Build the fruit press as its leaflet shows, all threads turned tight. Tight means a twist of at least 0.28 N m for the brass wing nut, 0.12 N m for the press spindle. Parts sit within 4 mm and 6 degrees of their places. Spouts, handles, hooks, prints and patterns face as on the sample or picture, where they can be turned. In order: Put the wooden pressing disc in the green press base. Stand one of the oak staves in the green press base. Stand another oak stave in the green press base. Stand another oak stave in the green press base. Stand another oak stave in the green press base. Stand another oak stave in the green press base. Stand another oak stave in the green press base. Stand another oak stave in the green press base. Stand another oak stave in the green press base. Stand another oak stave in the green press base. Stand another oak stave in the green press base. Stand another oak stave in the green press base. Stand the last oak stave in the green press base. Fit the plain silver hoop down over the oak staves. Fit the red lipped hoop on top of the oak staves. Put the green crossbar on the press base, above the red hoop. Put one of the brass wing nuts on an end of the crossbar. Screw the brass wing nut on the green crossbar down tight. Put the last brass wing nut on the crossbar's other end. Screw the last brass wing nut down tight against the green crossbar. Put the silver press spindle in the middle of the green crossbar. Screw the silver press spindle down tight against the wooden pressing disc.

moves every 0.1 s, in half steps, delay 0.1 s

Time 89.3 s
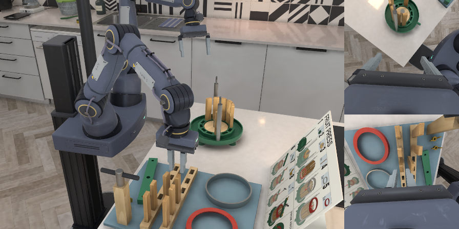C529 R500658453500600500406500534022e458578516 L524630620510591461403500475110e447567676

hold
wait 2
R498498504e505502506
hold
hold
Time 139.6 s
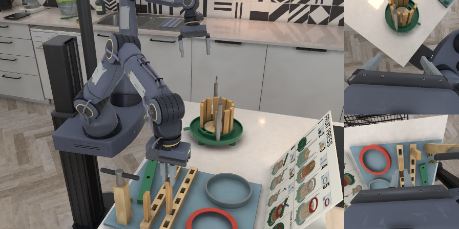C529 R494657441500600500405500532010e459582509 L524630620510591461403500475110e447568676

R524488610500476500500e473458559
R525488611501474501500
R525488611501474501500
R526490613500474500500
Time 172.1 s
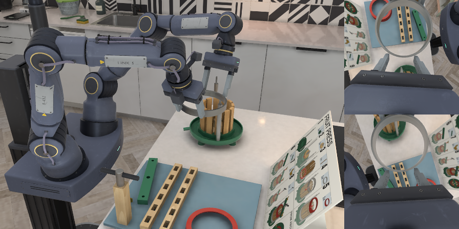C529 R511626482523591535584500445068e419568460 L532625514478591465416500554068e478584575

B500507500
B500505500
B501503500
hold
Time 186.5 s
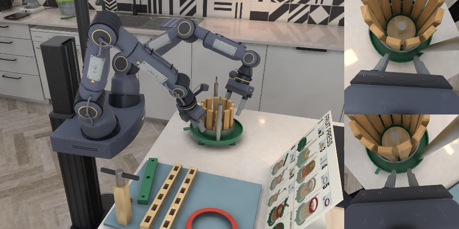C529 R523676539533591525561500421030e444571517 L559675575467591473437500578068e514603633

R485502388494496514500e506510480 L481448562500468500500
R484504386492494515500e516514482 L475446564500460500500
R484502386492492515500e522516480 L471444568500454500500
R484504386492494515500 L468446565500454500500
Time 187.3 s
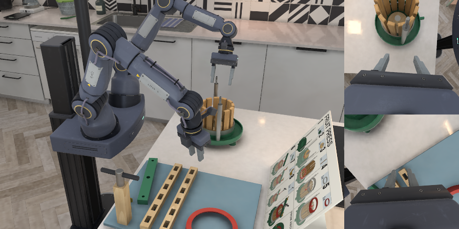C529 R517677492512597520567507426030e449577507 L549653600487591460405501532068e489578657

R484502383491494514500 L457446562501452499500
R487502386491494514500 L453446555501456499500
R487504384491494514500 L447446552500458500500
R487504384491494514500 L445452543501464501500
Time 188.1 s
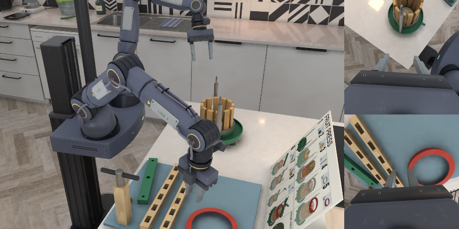C529 R512679445492599510571513431030e463598492 L530634620510591460403500477068e452567670

R498522480 L481492509
R499512496 L491498505
R499504501
hold
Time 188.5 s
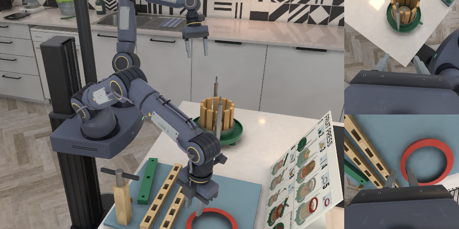C529 R511683439492599509571512431030e464604488 L526631622511591460403501476068e447567672

hold
hold
hold
R500502503499500501500
R500508503
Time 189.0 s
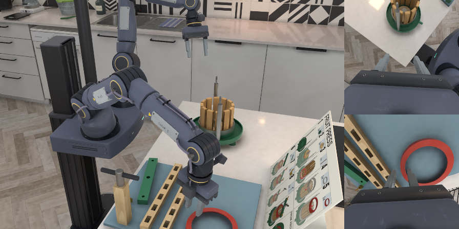C529 R511684439492599509571512431030e464604488 L526631622510591460403501476068e447567672

R501518501
R501524501
R501522501
R500514503
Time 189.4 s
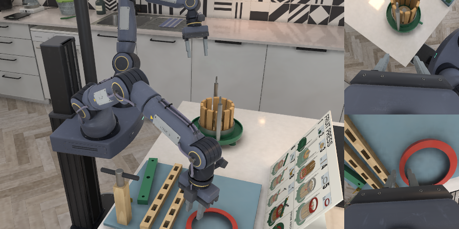C529 R512688439491599508571512431030e465605488 L526631622510591460403501476068e447567672

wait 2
R499498501
hold
R499498501499500501469
R499500501
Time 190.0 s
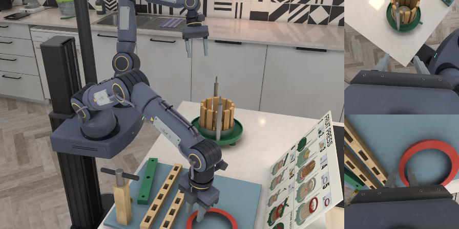C529 R512689439491599508571512431030e466606488 L526631622510591460403501476068e447567672

hold
hold
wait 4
R497496503
R497486503
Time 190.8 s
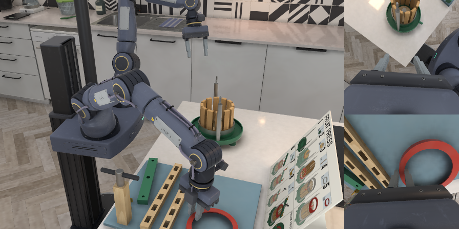C529 R512689439491599508571512431016e466606488 L526631622510591460403501476068e447567672

R499472501
R500452503 L497498503
R500436506
R501424518
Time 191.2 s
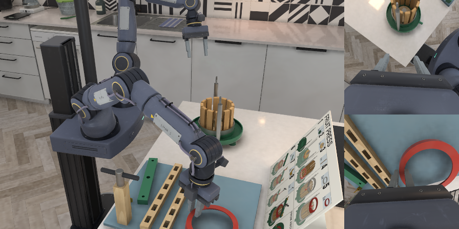C529 R512685439490599508571512431016e465604489 L526631622510591460403501476068e447567672

R502424531
R504426545
R507430557
R509432571
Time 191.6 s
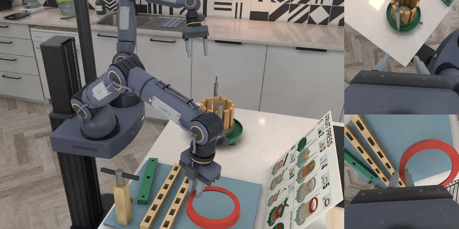C529 R513670444491599508571512431016e462596493 L526631622510591460403501476068e446567672

R509436580e486450546
R510440587
R511442594
R511444599
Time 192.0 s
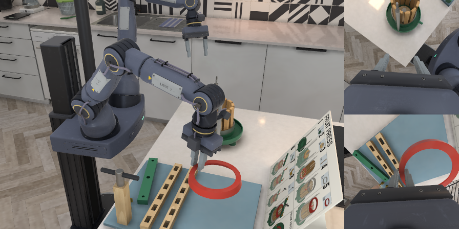C529 R515657460491599507571512431016e459586502 L526631622510591460403501476068e447567672

R511446602
R513446605
R513448605
R512450604
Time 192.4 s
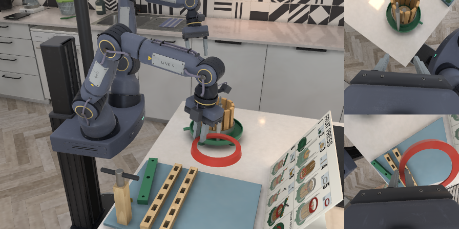C529 R518646481491599507571512431016e454578511 L526631622510591460403501476068e447567672

R512450607
R512452607
R512456607
R513458608
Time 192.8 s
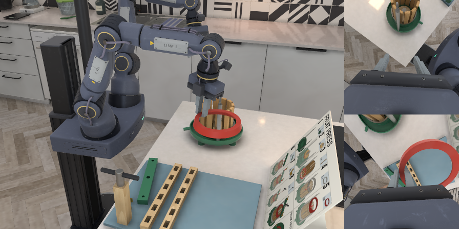C529 R521636502490599507571512431016e451573518 L526631622510591460403501476068e447567672

R513460608
R513466608
R513470611
R512478612
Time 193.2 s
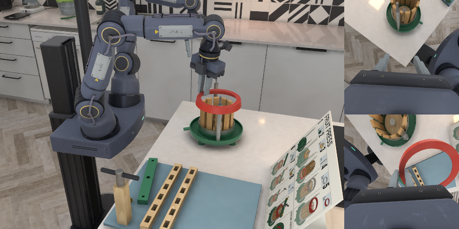C529 R524628525491599507571512431016e451571524 L526631622510591460403501476068e447567672

R513484611
R513496614
R513506611e524504549
R512518609e524506549
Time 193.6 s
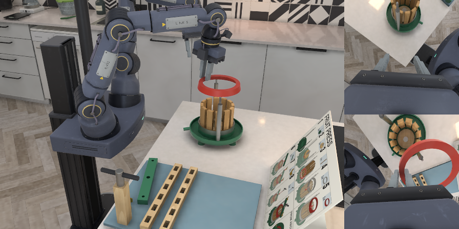C529 R527625547490599507571512431016e455571532 L526631622510591460403501476068e447567672

R511528597e523508545
R507540572e519510532
R505548550
R502554526
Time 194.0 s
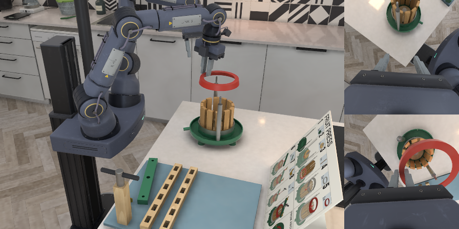C529 R530631568490599507571512431016e460573541 L526631623510591460403501476068e447567672

R498558507
R496558498
R497556497
R497546497
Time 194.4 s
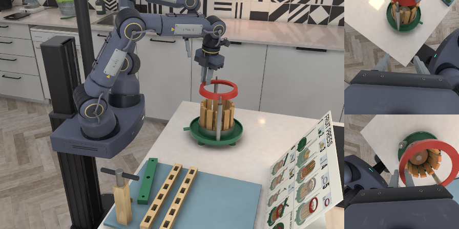C529 R530643571490599508571512431016e462574542 L526631622510591460403501476068e447567672

R497530497
R497514500
hold
hold
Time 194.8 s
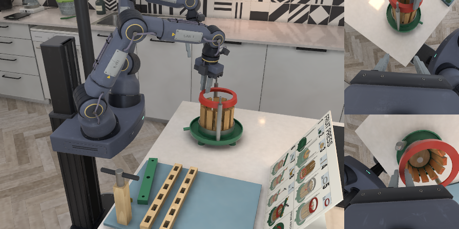C529 R530650571490599508571512431016e463575542 L526631622510591460403501476068e447567672

hold
hold
hold
R497498497
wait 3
R497504497503500500500
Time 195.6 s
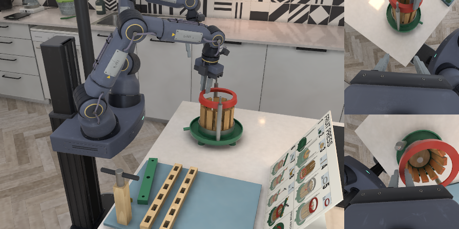C529 R530650571490599508571512431016e463575542 L526631622510591460403501476068e447567672

R497512497504500502500
R497518497503500503500
R497520500
R497520500
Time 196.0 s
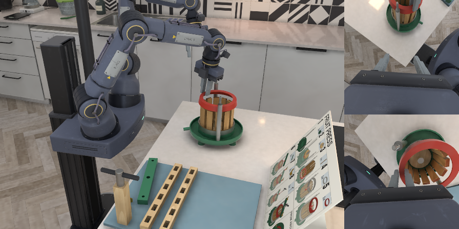C529 R530653570489599509571515431016e464575541 L526631622510591460403501476068e447567672

R497520500
R496518498
R499514499
R499508499
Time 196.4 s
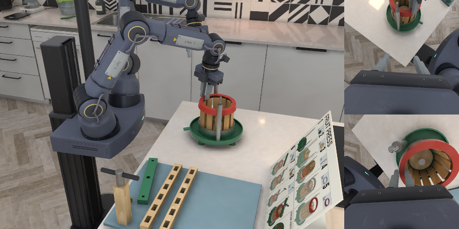C529 R530658571489599509571515431016e465576541 L526631622510591460403501476068e447567672

hold
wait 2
R497498500500500500527
R497496500
hold
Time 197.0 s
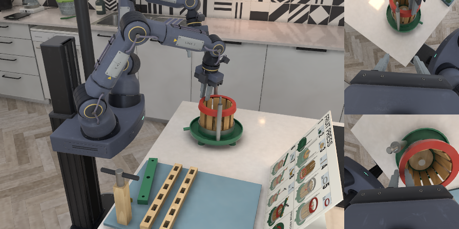C529 R530658571489599510571515431016e466576541 L526631622510591460403501476068e447567672

hold
hold
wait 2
R499496499
R499488499
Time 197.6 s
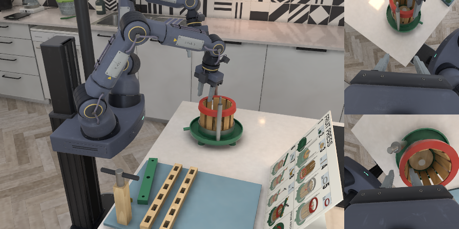C529 R530658571489599509571515431043e465576541 L526631622510591460403501476068e447567672

R496482496
R489472488
R481468474
R468472448500496500500
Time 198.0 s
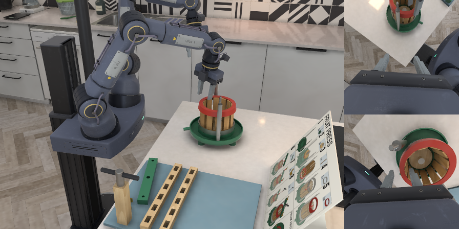C529 R530655570489599509571515431043e464576541 L526631622510591460403500476068e447567672

R454484425499492499500
R446496410499486496500 L497498497500498500500
R441502405499482496500
R440510403497480497500 L497498500500500500500
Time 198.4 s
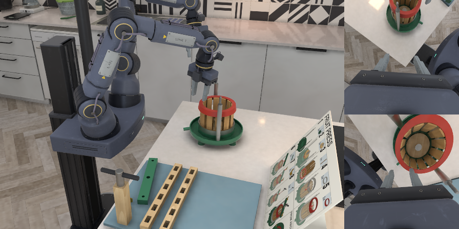C529 R522651556490599508575513435043e455571533 L526631622510591460403500475068e447567672

R441516405497478497500
R444522405496478496500
R445526406496478496500
R445530409496478496500
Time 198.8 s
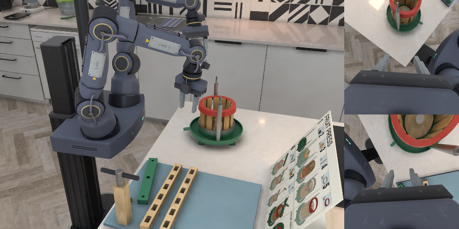C529 R510655536492599505584510447043e442568523 L526631622510591460403500475068e447567672

R444532408497478497500
R444532408499478496500
R444534408497478494500
R445536412497478494500
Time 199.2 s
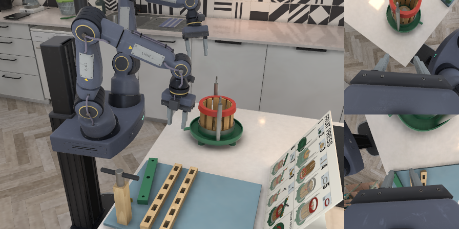C529 R499661517494600503592507461043e432568518 L526631622510591460403500475068e447567672

R446536413497478494500 L497500500
R445538409499478496500
R448536412499480496500
R446538410499480496500
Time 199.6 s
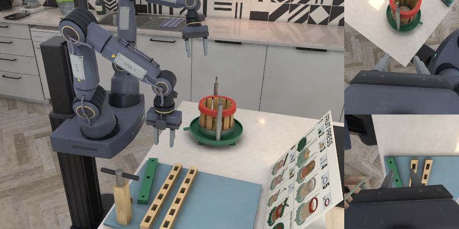C529 R488669499498600501597503475043e426568515 L526631622510591460403500475068e447567672

R446540413499482496500
R456540429497488497500
R466542447499492499500
R480536470
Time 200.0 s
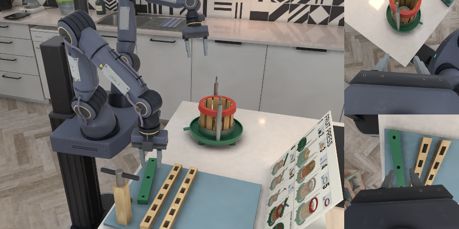C529 R478678481500600501599500487043e426569512 L526631622510591460403500475068e447567672

R491526487
R496512498
hold
hold
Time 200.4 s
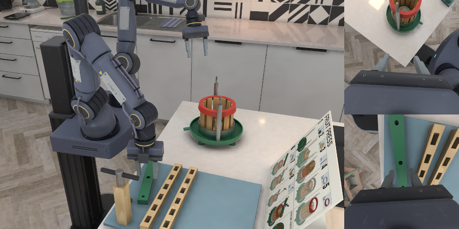C529 R475684477500600501599500489043e429570509 L526631622510591460403500475068e447567672

hold
R499500501
hold
R499502501
R499508501
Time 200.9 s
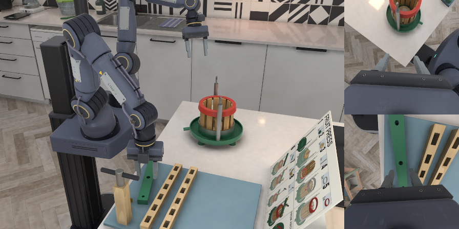C529 R475684477500600500599500489043e429570509 L526631622510591460403500475068e447567672

R499520501
R497532503
R498532504e528508495
R499524501
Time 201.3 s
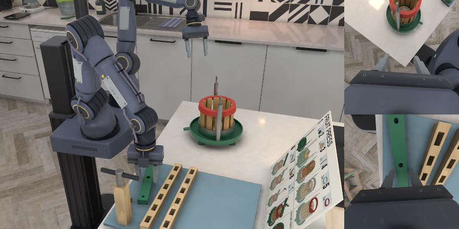C529 R475689478500600501599500489043e432572508 L526631622510591460403500475068e447567672

R499514501497500500500
hold
hold
hold
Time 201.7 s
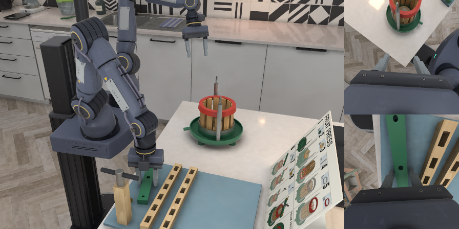C529 R475692478500600499599500488043e435572508 L526631622510591460403500475068e447567672

hold
hold
R500498503
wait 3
R497500500500500500460
R497502500500500500460
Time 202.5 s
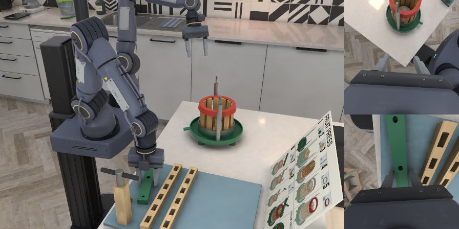C529 R475691478500600499599500489043e435572508 L526631622510591460403500475068e447567672

R499500501500500500460
hold
R499498501
R500500500501500499466
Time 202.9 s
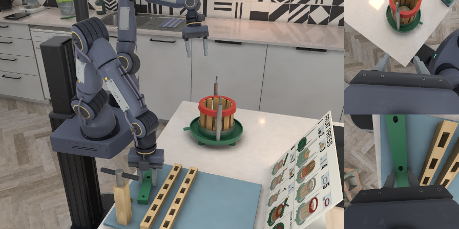C529 R475692478500600500599500489032e435572508 L526631622510591460403500475068e447567672

R500498500
R500496500
R497486500
R497474503
